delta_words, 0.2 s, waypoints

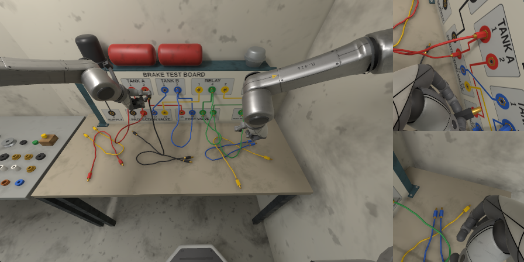R 193 461 422, -35 83 43, 92 39 1, 10, tips 17 32 123, 18 69 124, 7 47 80, -11 43 71. L -211 398 576, 74 34 57, 55 -80 -24, 0, tips 18 -39 122, 19 -62 123, 7 -48 68, -11 -47 60. Base. Head -1 47. Camera 705, 0 73 68, 100 0 0

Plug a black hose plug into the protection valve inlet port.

R right 1 tipaway 0 open 1t500500500i500499499m500500499r500500500 L right 2 up 4 away 1 tipaway 0 close 1t505470483i506527480m500500500r500501500 B500500500
